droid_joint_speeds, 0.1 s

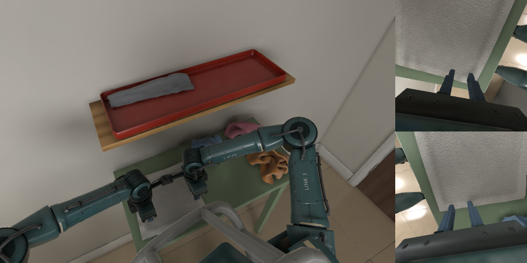R joints 116 31 -118 110 -73 70 -20, 417 -111 57, 1 0 -100, 100 1 1, 30. L joints 115 22 -116 105 109 -70 -16, 417 65 57, 1 1 -100, -100 -1 -1, 30. Torso joints 250. Base. Camera 53 44 836, 60 -29 -75, -44 -90 -1

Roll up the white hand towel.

[0.02, 0.02, 0.00, 0.04, -0.01, 0.00, 0.02, 0.73, 0.01, 0.00, 0.00, 0.02, 0.00, 0.00, 0.02, 0.72, 0.000, 0.000, 0.000, 0.00]
